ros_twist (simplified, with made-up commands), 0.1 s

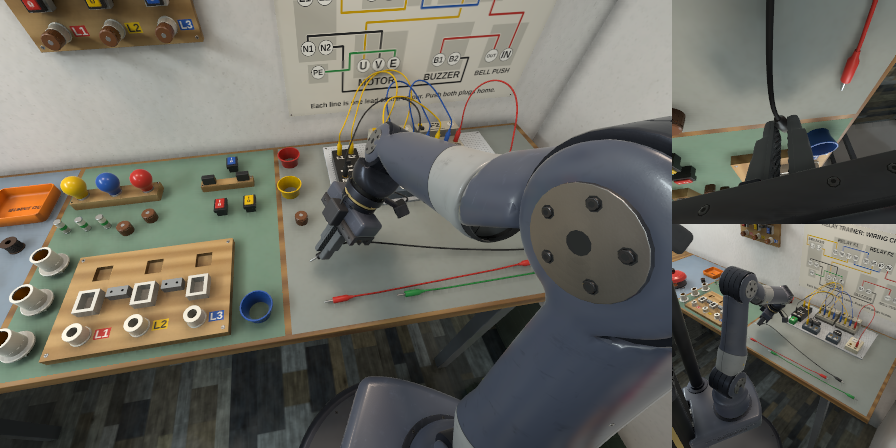R 302 307 62, -38 37 -85, -70 -72 -1, 10. Base. Head 20 52. Camera 11 180 545, 58 21 -79, 34 -94 0

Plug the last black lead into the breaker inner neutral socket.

twist: {linear: {x: 0.006, y: 0.070, z: 0.039}, angular: {x: -0.39, y: -0.53, z: 0.66}}
gripper: {position: 0.000}
cmd_vel: {linear: {x: 0.000, y: 0.000}, angular: {z: 0.00}}
head: {pan: 0.00, tilt: 0.00}
